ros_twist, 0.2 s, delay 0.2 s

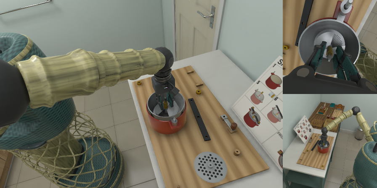R 698 -1 143, 0 0 -100, -92 -39 0, 32. Camera 757 -513 747, -21 67 -72, 98 13 -16

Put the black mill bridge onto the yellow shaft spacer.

twist: {linear: {x: 0.008, y: -0.001, z: 0.191}, angular: {x: 0.00, y: -0.01, z: -0.02}}
gripper: {position: 0.032}
